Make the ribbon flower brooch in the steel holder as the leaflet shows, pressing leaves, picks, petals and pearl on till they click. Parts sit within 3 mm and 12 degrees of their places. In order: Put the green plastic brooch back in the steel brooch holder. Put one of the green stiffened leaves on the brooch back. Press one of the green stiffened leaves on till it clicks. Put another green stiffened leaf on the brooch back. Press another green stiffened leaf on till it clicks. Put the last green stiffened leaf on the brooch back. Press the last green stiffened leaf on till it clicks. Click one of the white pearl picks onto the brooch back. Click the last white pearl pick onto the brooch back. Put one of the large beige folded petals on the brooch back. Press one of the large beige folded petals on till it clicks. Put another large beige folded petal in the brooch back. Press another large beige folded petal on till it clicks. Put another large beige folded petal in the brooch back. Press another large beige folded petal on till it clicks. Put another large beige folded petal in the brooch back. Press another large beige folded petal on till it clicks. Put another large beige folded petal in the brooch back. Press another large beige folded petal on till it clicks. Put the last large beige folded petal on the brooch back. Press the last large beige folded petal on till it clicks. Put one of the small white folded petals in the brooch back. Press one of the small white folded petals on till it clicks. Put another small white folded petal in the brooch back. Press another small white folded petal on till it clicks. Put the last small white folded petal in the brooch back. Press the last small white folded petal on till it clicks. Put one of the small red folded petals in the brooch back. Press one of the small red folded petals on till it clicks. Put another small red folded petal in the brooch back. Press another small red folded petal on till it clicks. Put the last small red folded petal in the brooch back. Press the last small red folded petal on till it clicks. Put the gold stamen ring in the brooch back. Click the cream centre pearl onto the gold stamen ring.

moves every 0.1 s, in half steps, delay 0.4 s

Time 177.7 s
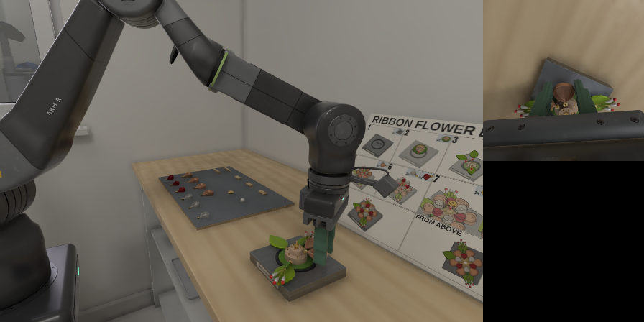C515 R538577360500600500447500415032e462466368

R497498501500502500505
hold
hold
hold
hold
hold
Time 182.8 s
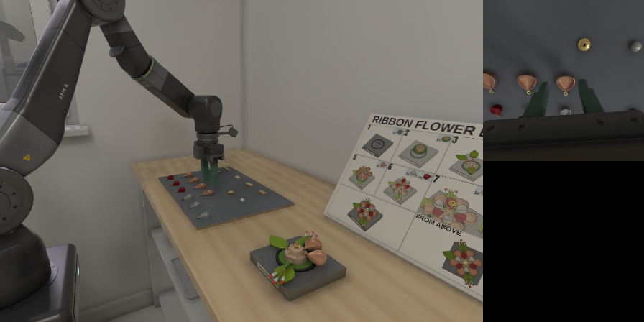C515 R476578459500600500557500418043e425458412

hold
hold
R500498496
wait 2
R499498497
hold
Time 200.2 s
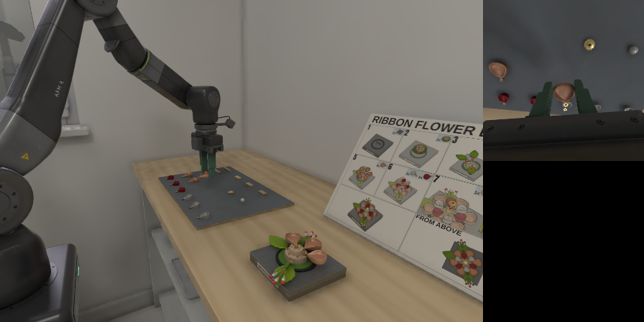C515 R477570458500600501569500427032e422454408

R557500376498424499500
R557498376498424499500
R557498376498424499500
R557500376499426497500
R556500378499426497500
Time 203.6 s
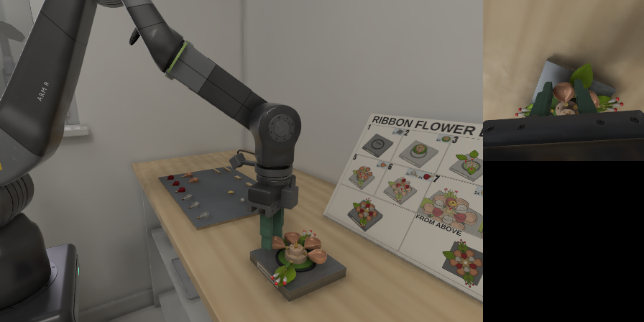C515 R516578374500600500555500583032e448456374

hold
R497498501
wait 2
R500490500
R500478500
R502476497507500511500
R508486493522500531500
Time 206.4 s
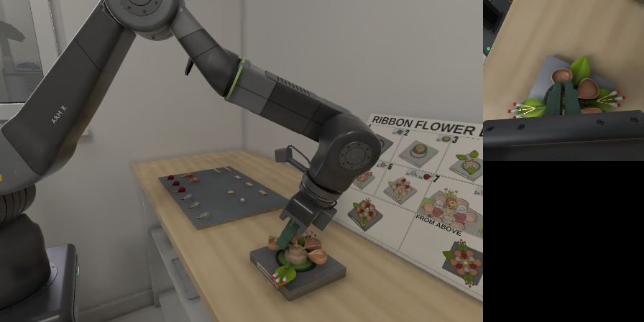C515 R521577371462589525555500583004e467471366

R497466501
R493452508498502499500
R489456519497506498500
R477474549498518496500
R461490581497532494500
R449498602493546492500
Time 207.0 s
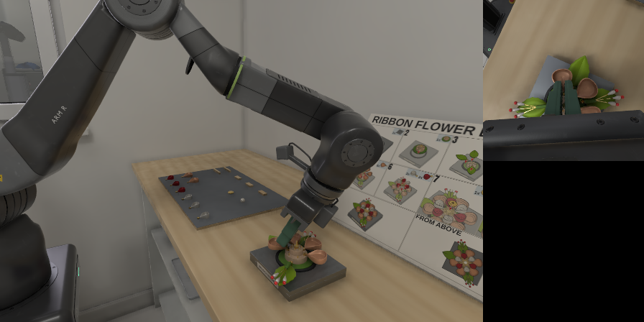C515 R521574371462589526555500583004e466470366

R445500613489556491500
R444500618488560493500
R444498618488560493500
R444498615488560493500
R442500614489560496500
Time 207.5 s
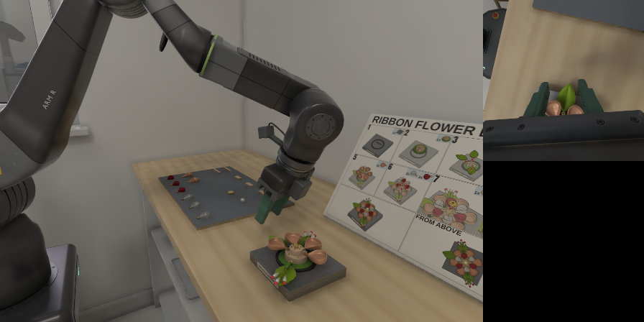C515 R513569387472591530573500568043e454460372

R443500613488560498500
R443500613487560499500
R441498612487560502500
R439498611489560503500
R439500611488560505500
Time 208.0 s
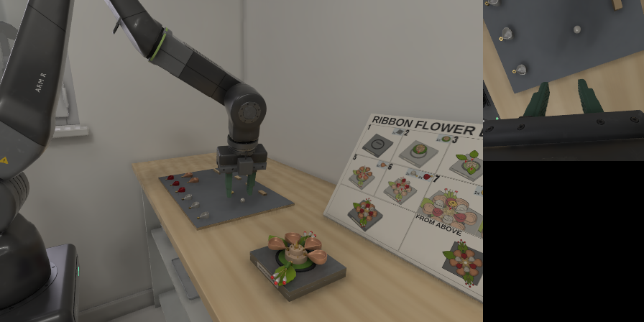C515 R498569419495596527598500518043e434451384

R439500611487562506500
R439500611489562507500
R438500612491560508500
R438500612492558509500
R440504606492554509500
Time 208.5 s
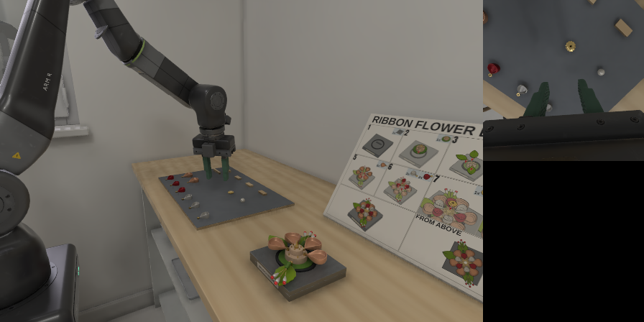C515 R482569450506599514593500463043e422451399

R449522586496542507500
R464538563499528506500
R482540531500514504500
R493534508
R498518499
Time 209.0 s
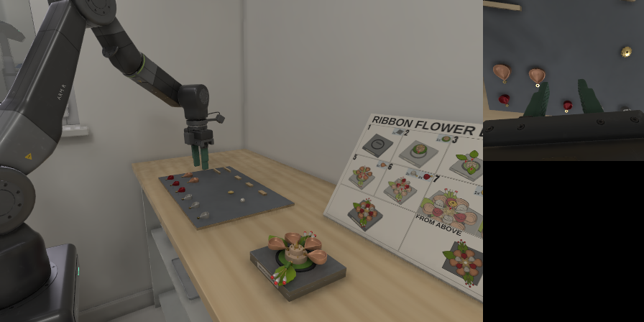C515 R466570481503600501560499420043e417459419

hold
hold
R499498497
hold
hold
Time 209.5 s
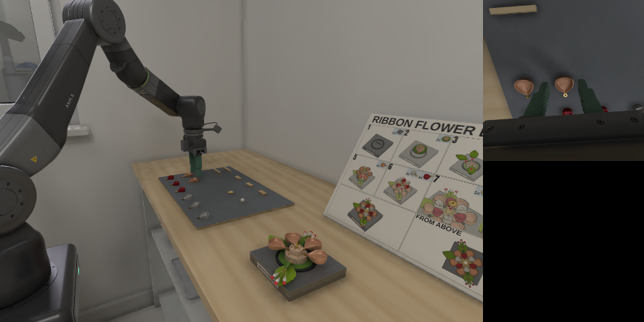C515 R461579489500600500549500413043e418466428

R500498496
hold
R500498496
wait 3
R499514497500502500500
R499530497
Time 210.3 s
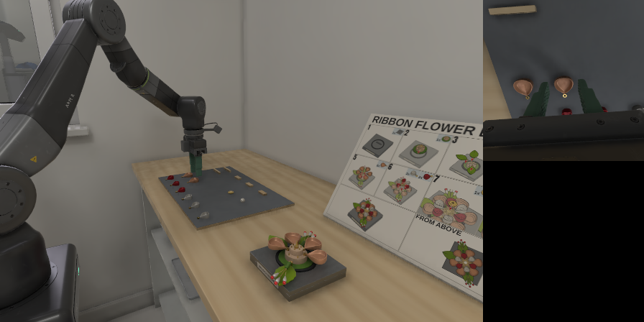C515 R461579489500600500549500413043e418466427

R499530497500502500500
R498518499
R499508497
R499502497
R501500498
R500498500500500500497
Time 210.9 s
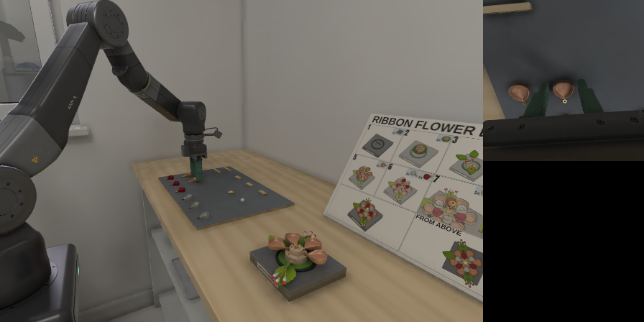C515 R461584489500600500548500412043e419468429

hold
hold
R499498497501500498497
hold
R499498497502500501497
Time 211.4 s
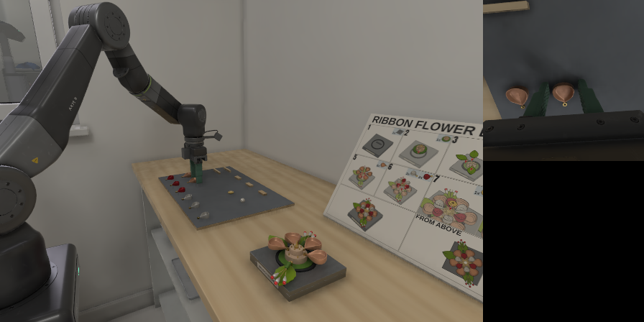C515 R461585489500600500548500412043e419468430

hold
R499498497500500500497
hold
hold
hold
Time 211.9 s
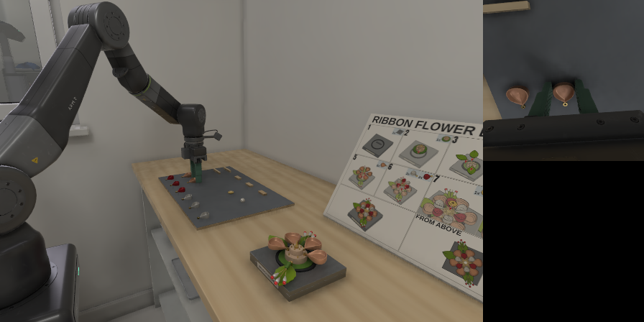C515 R461585489500600500548500412034e419468430

R499492497
R498484499
R498474499
R499470497
R499478497
hold
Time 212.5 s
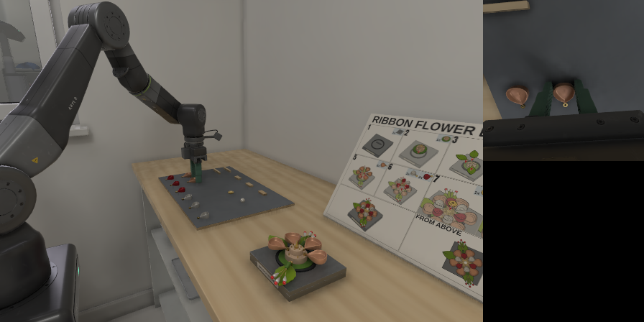C515 R461585489500600500548500412032e419468430

hold
hold
R509474480500506500500
R520450456500514500500
R535444423500526500500
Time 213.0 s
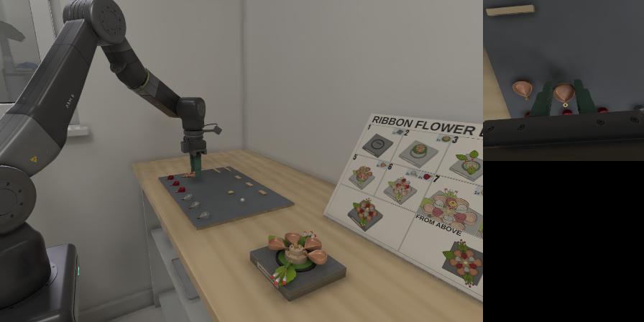C515 R461580489500600500548500412032e418466428

R548456399500538500500
R556474385500546500500
R557490380500552500500
R557498380500556500500
R557498380500556500500
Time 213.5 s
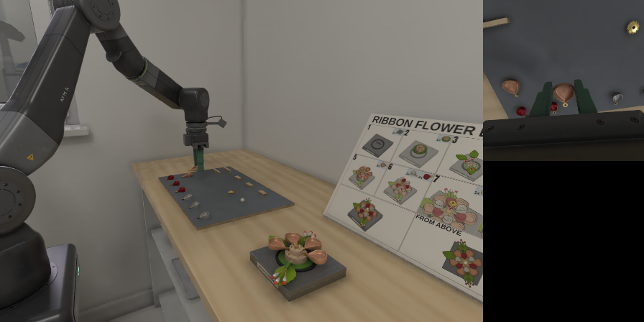C515 R466571477500600500535500406032e418460420

R557498380498554499500
R557498380498554499500
R557498380498556499500
R557500380498556499500
R557500380498554499500
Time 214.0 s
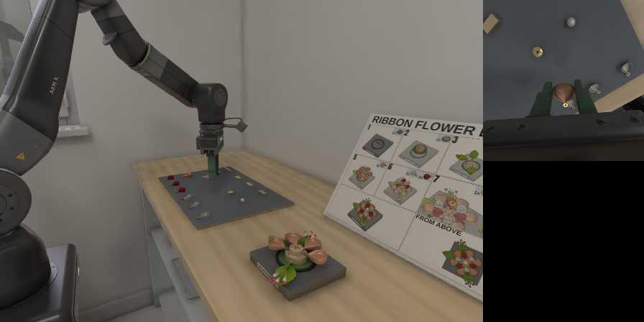C515 R482569446500600501485501401032e424453403

R557498380500554500500
R557498380500556500500
R557498380498556499500
R557500380498556499500
R558498381498554499500
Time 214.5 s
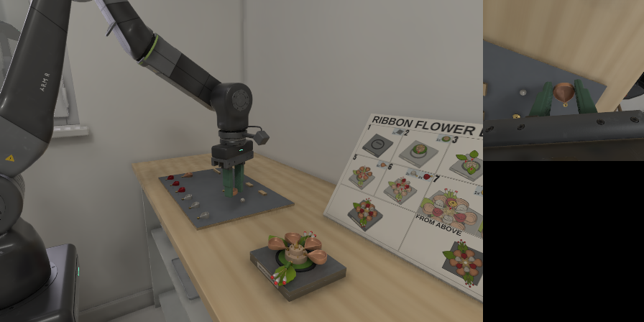C515 R498569413500600500438500422032e431450390

R558498381498554499500
R557498383498554499500
R554500388498548499500
R548502399498538499500
R534508427498524499500
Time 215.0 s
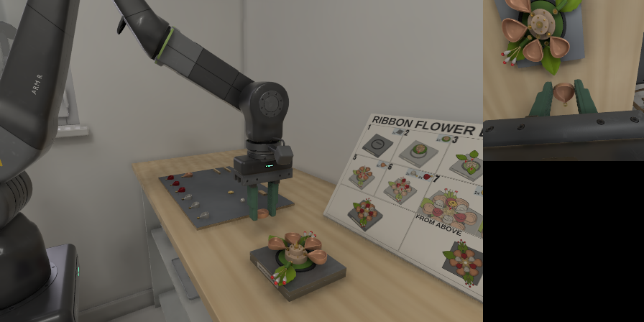C515 R514569381500600501407500464032e440452377

R519516458498514499500
R507524483
R502528497
R497518501500500500500
hold
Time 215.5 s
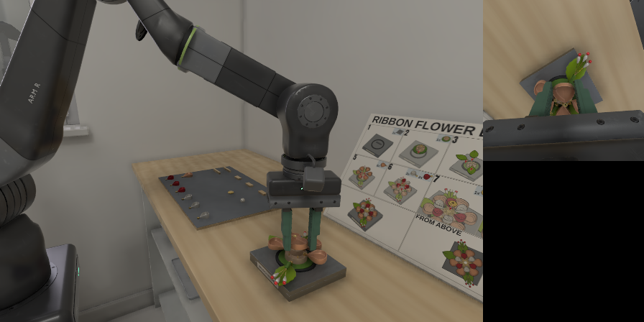C515 R527570355500600500400500499032e451457366

hold
hold
hold
R498498503
hold
hold
